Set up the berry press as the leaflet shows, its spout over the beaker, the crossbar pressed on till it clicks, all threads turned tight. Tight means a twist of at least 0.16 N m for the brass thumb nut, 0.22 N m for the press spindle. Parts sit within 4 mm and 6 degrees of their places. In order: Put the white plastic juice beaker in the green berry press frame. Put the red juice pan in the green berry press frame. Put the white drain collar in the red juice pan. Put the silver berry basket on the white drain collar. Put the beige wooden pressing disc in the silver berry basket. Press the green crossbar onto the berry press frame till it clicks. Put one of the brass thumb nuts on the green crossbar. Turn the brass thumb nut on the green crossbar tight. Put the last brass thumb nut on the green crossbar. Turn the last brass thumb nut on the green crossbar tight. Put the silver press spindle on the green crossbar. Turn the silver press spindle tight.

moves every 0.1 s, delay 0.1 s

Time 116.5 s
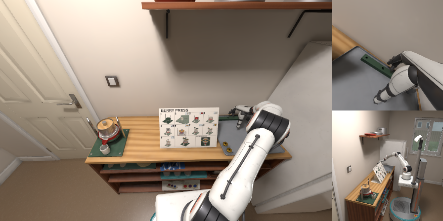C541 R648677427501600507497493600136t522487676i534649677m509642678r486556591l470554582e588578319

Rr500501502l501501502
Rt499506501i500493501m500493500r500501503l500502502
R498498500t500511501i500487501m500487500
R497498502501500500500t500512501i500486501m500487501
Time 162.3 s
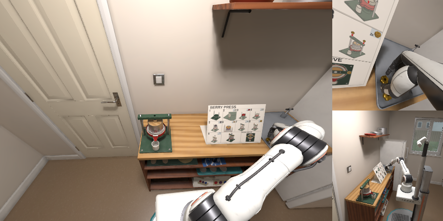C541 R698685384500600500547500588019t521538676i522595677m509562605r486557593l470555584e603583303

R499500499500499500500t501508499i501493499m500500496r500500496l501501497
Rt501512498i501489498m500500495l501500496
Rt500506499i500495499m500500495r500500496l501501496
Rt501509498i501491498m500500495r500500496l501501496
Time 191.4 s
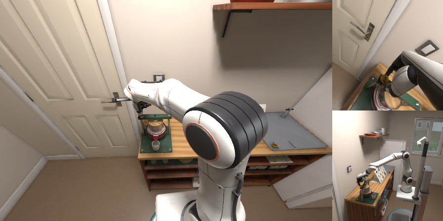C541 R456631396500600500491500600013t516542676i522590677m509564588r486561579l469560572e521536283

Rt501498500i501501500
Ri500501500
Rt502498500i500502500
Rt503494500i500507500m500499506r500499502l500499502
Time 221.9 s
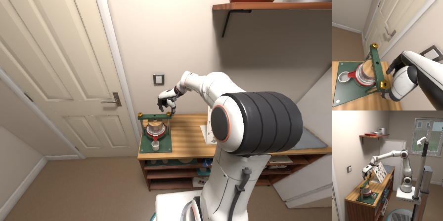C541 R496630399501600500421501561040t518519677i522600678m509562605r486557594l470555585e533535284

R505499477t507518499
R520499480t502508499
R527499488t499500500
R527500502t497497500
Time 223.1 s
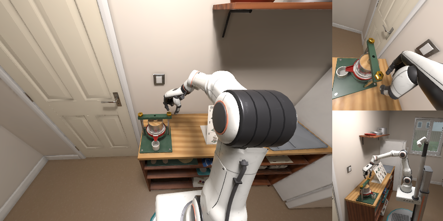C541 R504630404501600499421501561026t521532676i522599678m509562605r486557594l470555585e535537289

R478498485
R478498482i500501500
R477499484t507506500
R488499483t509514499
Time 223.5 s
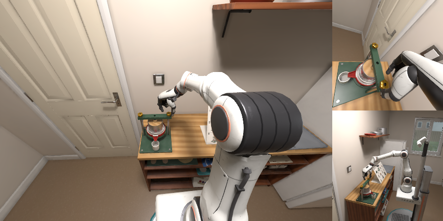C541 R495630398501600500421501561037t521522677i522600678m509562605r486557594l470555585e533535284

R507499480t506518499
R521499491t503511499
R524499509t499501500
R516500513t497496500
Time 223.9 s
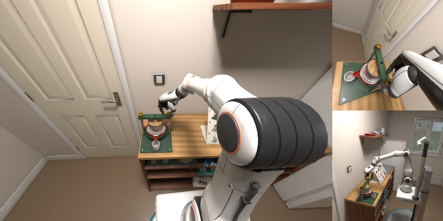C541 R502630397500600501421499561022t524537676i522600678m509562605r486557594l470555585e535535282

hold
R501499500
hold
hold
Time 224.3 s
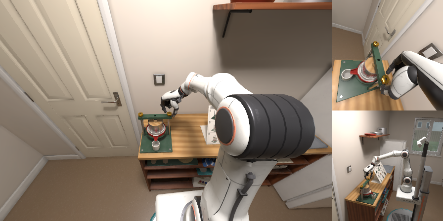C541 R504630398500600500421500561027t521532676i522600678m509562605r486557594l470555585e535535283

R501500499
R501501499t500501500i499499500
Rt500507500i499494500
Rt500511500i500489500
Rt500511500i501488500
Rt500503499i500495499r500500499l500500499
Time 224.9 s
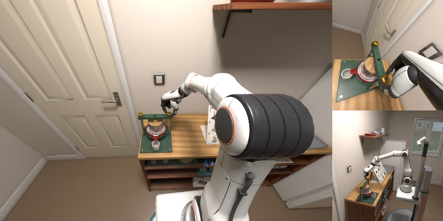C541 R504631398500600500421500561016t521540676i522593678m509562605r486557594l470555585e535535283

Rt501512497i502487496m500500496r500501497l500501497
Rt502523493i503477492r500500496l501500496
Rt503527491i504474490m500500495r500500496l501501496
Rt503529491i504472490m500500495r499500496l501501496
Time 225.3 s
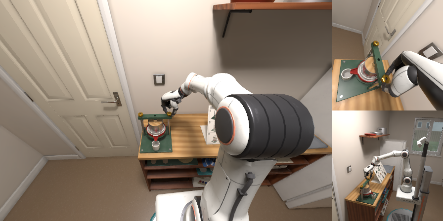C541 R504631398500600500421500561013t521542676i522591677m509562601r486557590l470556581e535535283

Rr499500496l501501496
Rm500500496r500501496
Rm500500496r500501496l500501497
Rm500500496r500501496l500501497
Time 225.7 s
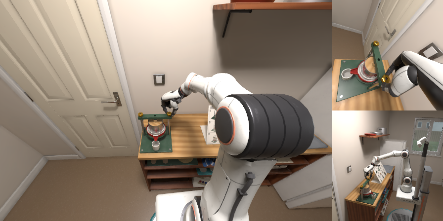C541 R504631398500600500421500561013t521542676i522590677m509562596r486558585l470557577e535535283

R500499499500501500500m500500496r500501496l500501497
R500498499501509500500m500500496l500501497
R501498499501520500500m500501496r499502498
R501499499500526500500
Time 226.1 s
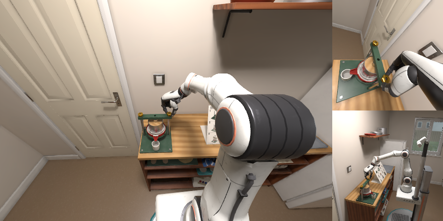C541 R504631398500600500427500569013t521542676i522590677m509562591r486558581l469559573e534534279

R501499499501525500500
R501498499501522499500t506528491m500501499r500502498l500501499
R501498499501521499500
R499499499501521500500
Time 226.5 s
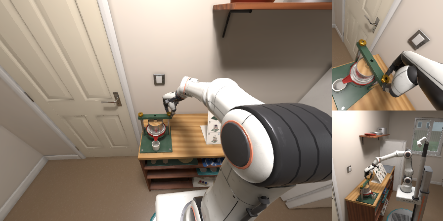C541 R504631398500600500457500590013t517543676i522590677m509564589r486560580l469559572e534533273

R499499498501520499500t510528491
R499499499500520499500
R499499499500520499500
R498499499500520499500
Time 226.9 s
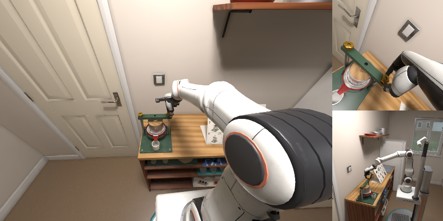C541 R504631398500600500486500599013t515542676i522589677m509564589r486561579l469560572e533533270

R498499499500520499500t513529491i504474491
R499499499500522499500t515529491
R499499499500523499500
R499498499500524499500t517529491
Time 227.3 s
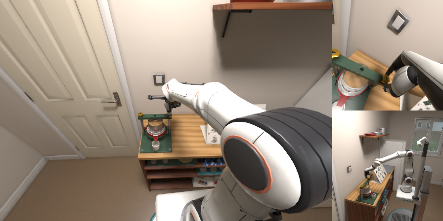C541 R504631398500600500517500598013t515542676i522590677m509564589r486561579l469560572e532533271

R500499500500524499500
R498499500500524499500
R497499501500523499500
R497499501499523500500
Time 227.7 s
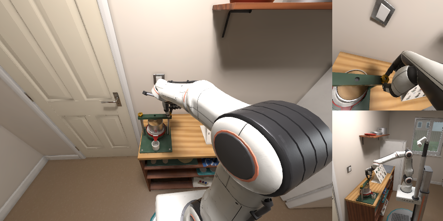C541 R504631398500600501550499586012t514543675i522589677m509564588r486561579l469560572e529534277

R497499501499520500500t520529491i504476492
R496498502500515499500t511526492i505474491
R495498503500510499500
R495498503499508500500
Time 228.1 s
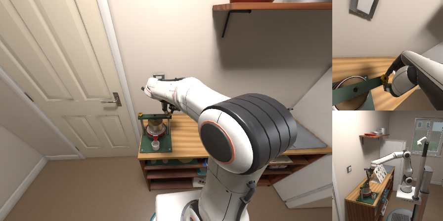C541 R505631398501600501572499569009t511545675i523588677m509564589r486561579l469560572e526535282

R496498502499508500500
R496498502500508500500
R496498502500508500500
R496498502500509501500
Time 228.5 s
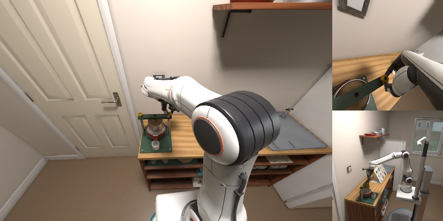C541 R505631397501600501579499561009t509545674i524587677m509564589r486561579l469560572e524536285

R496498502499509501500
R496498502499505500500
hold
Rt518524493i502477491
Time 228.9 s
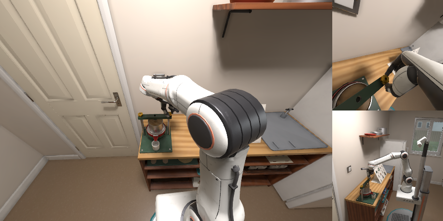C541 R505631398501600500584499554008t507546674i524587677m509564589r486561579l469560572e523537287

hold
Rt510513497i501487496
Rt501501500i501499500
R497497502t500499500i501501500
R497497501t501498500i501501500
Rt501498500i501500500
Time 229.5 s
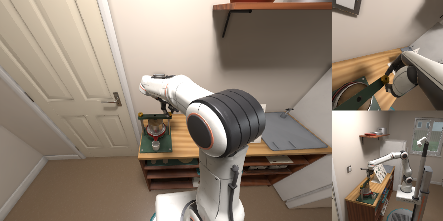C541 R504630398501600500584499554012t506544674i524591678m509564589r486561579l469560572e523537287

Rt501498500i501500500
Rt506491501i499506500m500499505r500499502l500499502
R501499499t511491502i498509500m500499508r500497509l501497507
Rt511493502i497509500m500499508r500499507l501498505
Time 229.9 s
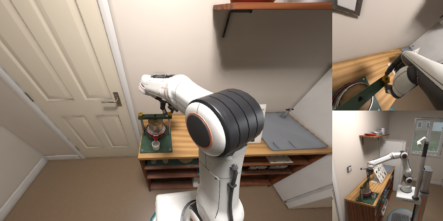C541 R504630398501600500584499554020t510538675i524595678m509563591r486560580l468559573e523537287

Rt508498501i498502500m499500509r500499504l501498507
Rt504500501m499500508r500497505l501499506
Rt503500500m500498505r500497505
Rm500500503r500498504
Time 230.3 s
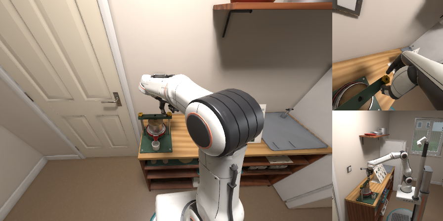C541 R504630398501600500584499554026t520534677i522600678m509562603r486556590l470556583e523537287

R501496499t501500500m500500502r500500503l500499502
R501490499r500501502
R503482500r500501502
R507475502m500500501
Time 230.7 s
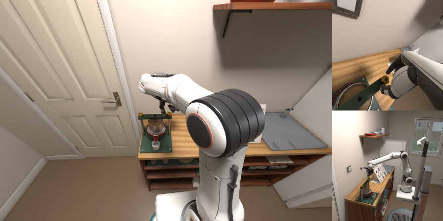C541 R504628398501600500584500554025t521534676i522600678m509562605r486556593l469555585e524537286

R515474505
R526477510
R535482513
R536486514
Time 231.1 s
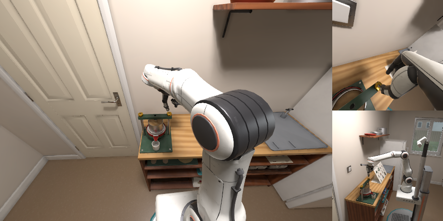C541 R512617402501600500584500554025t521534677i522600678m509561605r486557594l469555585e526536286

R532489512
R526491510
R518494506
R509497502
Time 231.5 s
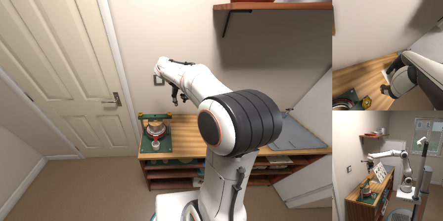C541 R526613407500600499584500554025t521534677i522600678m509561605r486557594l469555585e528536287

hold
hold
hold
R500499499
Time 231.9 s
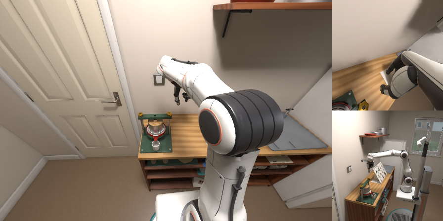C541 R526613407501600500584500554025t521534677i522600678m509561605r486557594l469555585e529536286

hold
R500499499
R500499499
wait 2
B500499500
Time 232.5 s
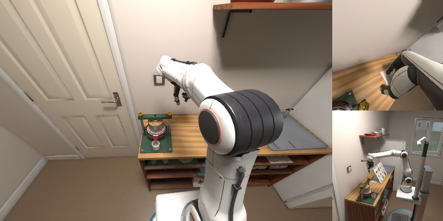C541 R526613407501600500584499554025t521534677i522600678m509561605r486557594l469555585e528536286

B500494500
B499488500
B499481500
B498474500
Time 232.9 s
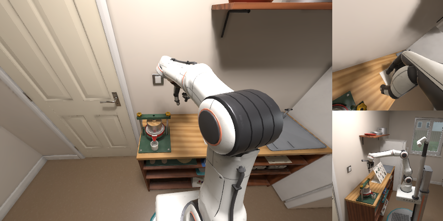C541 R526613407501600500584499554025t521534677i522600678m509561605r486557594l469555585e529536287

B498467500
B498461500
B498456500
B497451500
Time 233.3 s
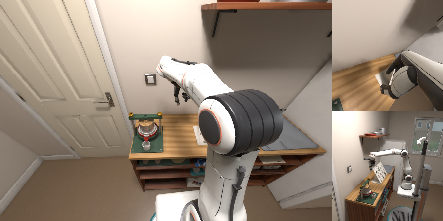C541 R526613407501600500584499554025t521534677i522600678m509561605r486557594l469555585e529536286

B496446501
B496442501
B496437500
B496434500
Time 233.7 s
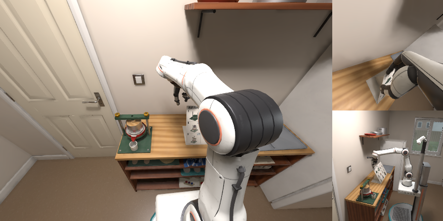C541 R526613407501600500584499554025t521534677i522600678m509561605r486557594l469555585e529536287

B496432500
B496431500
B496430500
B496428500
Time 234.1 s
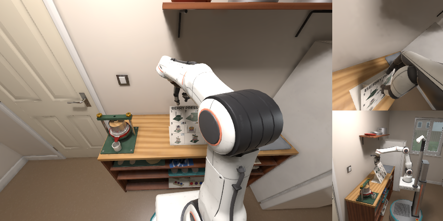C541 R526613407501600500584499554025t521534677i522600678m509561605r486557594l469555585e525536286

B496428500
B496430500
B496432501
B496433501
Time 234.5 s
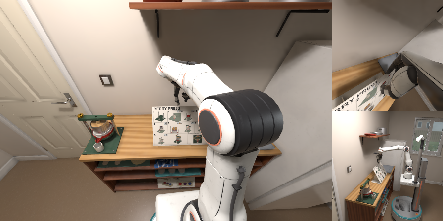C541 R526613407501600500584500554025t521534677i522600678m509561605r486557594l469555585e528536286

B496435500
B496439500
B497444500
B497448500
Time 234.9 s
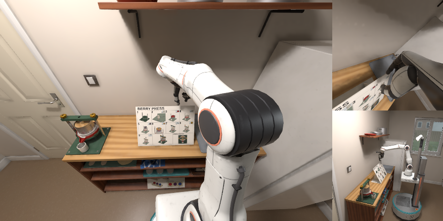C541 R526613407500600500584500554025t521534677i522600678m509561605r486557594l469555585e528536287

B497452500
B497457500
B498465500
B499471500
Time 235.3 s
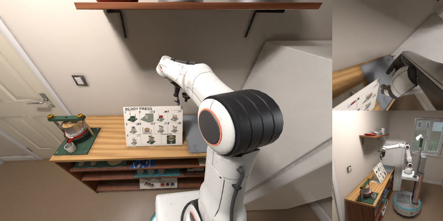C541 R525613407500600500584500554025t521534677i522600678m509561605r486557594l469555585e528536286

B499477500
B499484500
B499490500
R499499499
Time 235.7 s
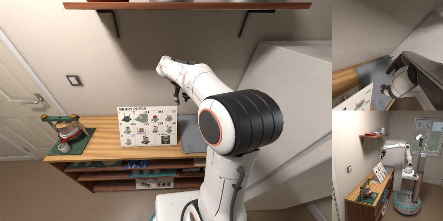C541 R526613407500600500584500554025t521534677i522600678m509561605r486557594l469555585e528536286

hold
hold
hold
hold
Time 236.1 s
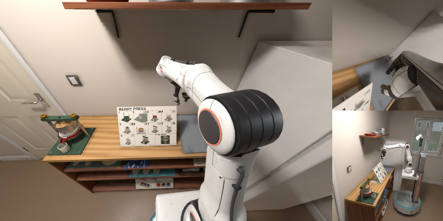C541 R526613407501600500584499554025t521534677i522600678m509561605r486557594l469555585e528536286

R508502502t501503500i500497500
R516505505500498500500t501507499i501493499m500500499r500500499l501501499
R526510509500495500500t500502500i500498500m500501500r499500500l501500500
R534514513500492500500t500506499i500493499m500500499r500500499l501500499
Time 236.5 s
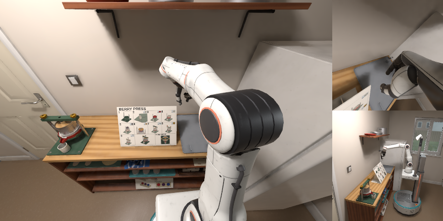C541 R532615410501600499582499557018t522538676i522595678m509561604r486557593l470556584e530536287

R540518515500488501500t500498500i499501500m500500501r500500501l500500501
R543518517501484501500
R545518517502483500500t500497501
R546518517502483500500
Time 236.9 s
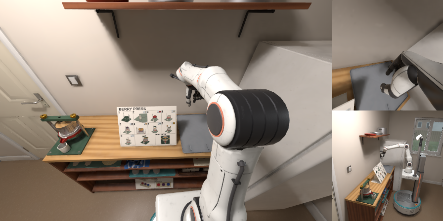C541 R550624418500600498568501574020t522537676i522596678m509561605r486557594l470556585e534537290

R546517518502484500500
R546517518502484500500l500500499
R546518518502483500500
R546518517502483500500
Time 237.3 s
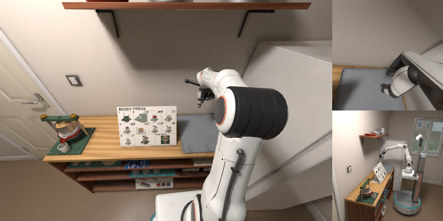C541 R572633427500600498543502590020t521537677i522596678m509562605r486557594l469556584e541540297

R545517517502484500500l501500500
R545517517502485500500
R543517517502485500500
R543518517502484501500
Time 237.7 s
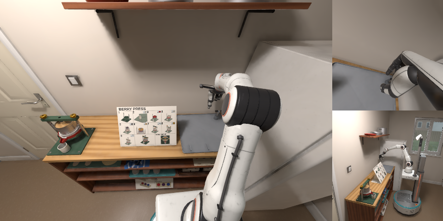C541 R588640434501600498523502597020t521537677i522596678m509562605r486557594l470556585e551547308

R544519517502484501500
R544521517502484500500
R540520516502486500500
R536519515502490501500
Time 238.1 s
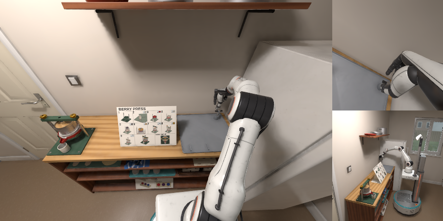C541 R609650443500600499497501600020t521537677i522596678m509562605r486557594l470556585e565561320

R526516510502495501500
R516514506501498500500
R506508502
hold
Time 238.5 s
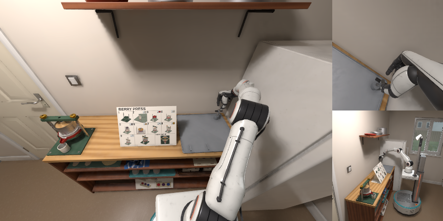C541 R615656445500600499494501600020t521537677i522596678m509562605r486557594l470556585e571570325

hold
hold
hold
hold
hold
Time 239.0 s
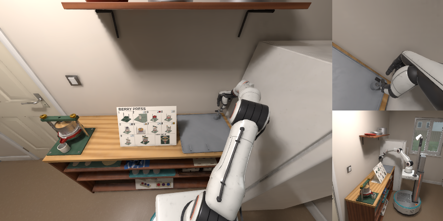C541 R615656445500600500494500600020t521537677i522596678m509562605r486557594l470556585e571570325

R498499500
hold
R499499499
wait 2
R501504498501500500500
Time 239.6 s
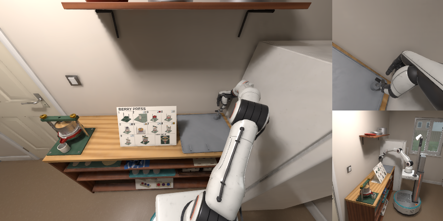C541 R615656445500600500494500600020t521537677i522596678m509562605r486557594l470556585e571570325

R502510496
R502515496
R500515498t500503500i500499501
R499513499t500505500i500497501
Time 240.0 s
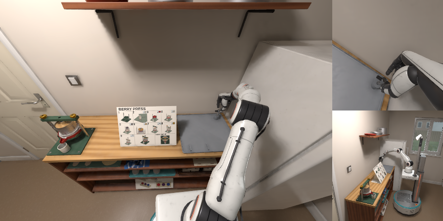C541 R616663445500600500494500600019t522538677i522596678m509561605r486557594l470556585e572571326

R499509499t500505500i500496500
R499504499t500503499i500496499r500500499
Rt500508498i500491498m500500497r500501497l500500498
Rt500502499i500497499m500501500r500500499l500499500
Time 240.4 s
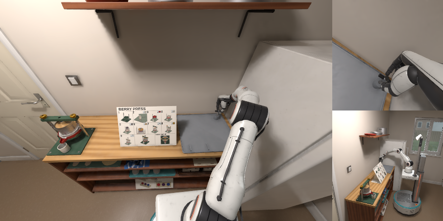C541 R616665445500600500494500600011t522543676i522591678m509561605r486557593l470556584e572572326

Rt500505499i500494499m500500498r500501498l500500498
Rt500499501i500499501m500500502r500500502l500500501
Rt500500501
Rt500499500i500500499r500500501
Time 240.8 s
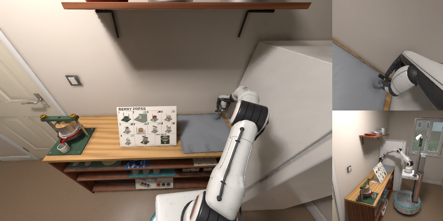C541 R616665445500600500494500600008t522545676i522587678m509561605r486557594l469555584e572572326

Rt500509498i501491497m500500497r500500497l501501497
Rt501515496i502485496m500499495r500500496
Rt501516496m500500495r500500496l501501496
Ri502487496m500500495r500500496l501501496
Rm500500495r500500496
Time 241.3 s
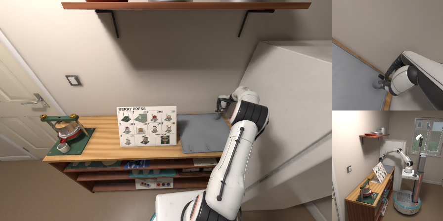C541 R616665445500600500494500600005t522547676i522585678m509562600r486557589l470557580e572572326

Rr500501496l500501497
Rm500500496r499501496l500501497
R500497499m500500496r499501496l500501497
R500490499
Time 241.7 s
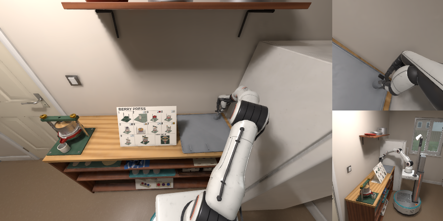C541 R616665445500600500494500600005t522547676i522585677m510562595r486558584l470558576e572572326

R499480499m500501496r500501497l500501497
R499467499
R497458499
R487455496i502487496m499501498r499502498
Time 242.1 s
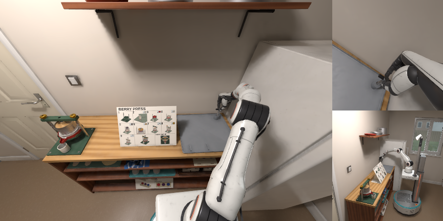C541 R616653445500600501494499600005t522547676i522585677m510563590r486559581l469559573e571568324

R474458494
R460468491500500499500
R453480488
R449489485
